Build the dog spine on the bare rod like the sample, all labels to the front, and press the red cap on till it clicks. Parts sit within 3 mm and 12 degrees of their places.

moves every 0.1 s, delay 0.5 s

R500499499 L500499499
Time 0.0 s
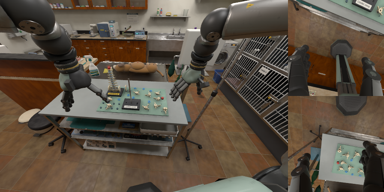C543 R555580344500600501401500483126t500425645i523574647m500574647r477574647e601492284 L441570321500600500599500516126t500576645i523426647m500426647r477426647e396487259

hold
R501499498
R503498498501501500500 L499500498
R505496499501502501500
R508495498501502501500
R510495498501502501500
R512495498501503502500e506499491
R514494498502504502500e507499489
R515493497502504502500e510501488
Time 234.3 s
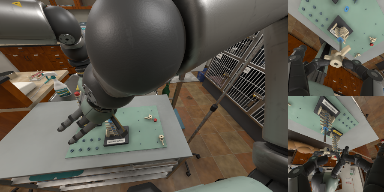C543 R459564301452579539436500423033t500474629i523603629m500525631r477602629e558488301 L453578322510598483576504564025t500523629i523422645m500480630r477422645e398495273

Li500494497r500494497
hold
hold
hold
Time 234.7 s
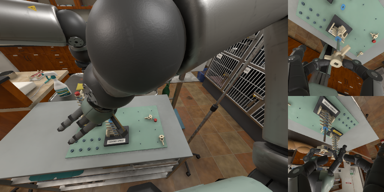C543 R459564301452579539436500423033t500474629i523603629m500525631r477602629e559488301 L455580323509598482581504559025t500523629i523420644m500480630r477420644e403494275

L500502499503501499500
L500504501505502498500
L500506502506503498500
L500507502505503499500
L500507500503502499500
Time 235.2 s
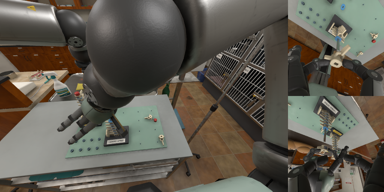C543 R459564301452579539436500423033t500474629i523603629m500525631r477602629e559488301 L455580323509598482580504559025t500523629i523413641m500480630r477413641e402494275

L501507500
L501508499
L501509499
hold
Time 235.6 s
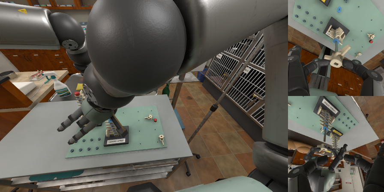C543 R459564301452579539436500423033t500474629i523603629m500525631r477602629e559488301 L455582324511599489582498557025t500523629i523413641m500480630r477413640e399496274

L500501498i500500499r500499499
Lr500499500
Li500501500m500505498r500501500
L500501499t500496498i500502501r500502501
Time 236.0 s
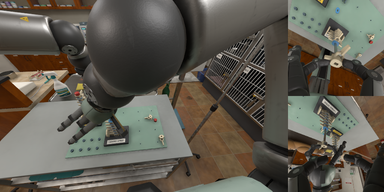C543 R459564301452579539436500423033t500474629i523603629m500525631r477602629e559488301 L455586324511599490583496556025t500523629i523413641m500480630r477413640e397498275

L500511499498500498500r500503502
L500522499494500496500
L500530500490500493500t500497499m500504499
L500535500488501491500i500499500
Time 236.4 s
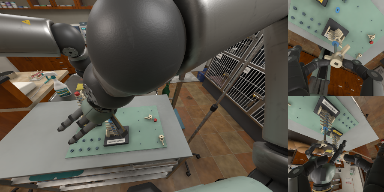C543 R459564301452579539436500423033t500474629i523603629m500525631r477602629e559488301 L455587324511599490583496556025t500523629i523413640m500480630r477412640e397498275

L500532500490501493500m500505498
L500525500493500496500i500500501m500504499
L500512499497500498500t500499499i500501500m500501499
L500504499t500501500m500499500
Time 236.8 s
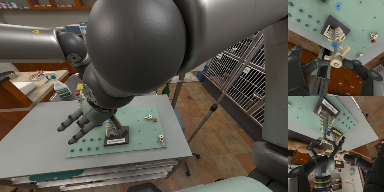C543 R459564301452579539436500423033t500474629i523603629m500525631r477602629e559488301 L455593324515598484583496556025t500523629i523415641m500480630r477414642e396502278

hold
Lt500501500m500499500
Lt500501500m500499500
Lt500503500m500496500
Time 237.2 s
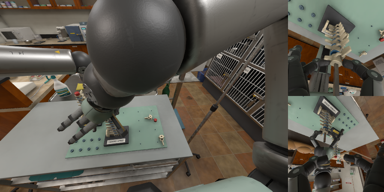C543 R459564301452579539436500423033t500474629i523603629m500525631r477602629e559488301 L455606323523593471583497556025t500523629i523414641m500480630r477415642e395512285

Lt500508501i500494497m500492500r500494496
Lt500508500i500489493m500492500r500489492
Lt500505500i500487491m500495500r500488491
Lt500501499i500490492r500488491
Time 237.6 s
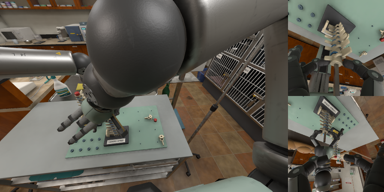C543 R459564301452579539436500423033t500474629i523603629m500525631r477602629e559488301 L455606324524593471583496556028t500524629i523415641m500479630r477415642e395513285

Li500493495
Li500496497
Li500497498r500497498
Li500498498
